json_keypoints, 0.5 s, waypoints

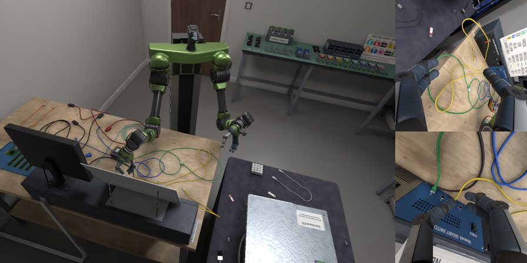R 667 -482 964, 23 -11 -97, -22 96 -16, 17, tips 0 -18 145, 12 15 146, -12 17 147. L 644 136 1054, 61 -47 -63, 11 -74 66, 84, tips 0 51 145, 12 -50 147, -12 -50 147. Base. Camera 1496 -327 2107, -68 21 -70, 21 97 8
{"right": {"points": [639.3, -468.8, 1079.8, 670.7, -500.1, 966.8, 662.5, -464.7, 960.7], "thumb": [0.0, -18.1, 145.1], "index": [11.5, 14.9, 146.2], "middle": [-11.5, 16.8, 146.7]}, "left": {"points": [570.5, 192.3, 1130.3, 650.1, 97.4, 1088.3, 638.5, 174.7, 1020.0], "thumb": [0.0, 51.2, 145.4], "index": [11.5, -49.7, 146.7], "middle": [-11.5, -49.7, 146.7]}, "base": [0.0, 0.0, 0.000]}

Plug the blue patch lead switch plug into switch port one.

{"right": {"points": [633.0, -465.4, 1096.2, 663.8, -496.8, 982.9, 655.4, -460.6, 976.9], "thumb": [0.0, -18.1, 145.2], "index": [11.5, 16.8, 147.0], "middle": [-11.5, 17.4, 146.4]}, "left": {"points": [570.7, 192.2, 1130.4, 650.2, 97.1, 1088.6, 638.5, 174.6, 1019.9], "thumb": [0.0, 51.4, 145.4], "index": [11.5, -50.1, 146.7], "middle": [-11.5, -50.1, 146.7]}, "base": [0.2, 0.0, 0.001]}
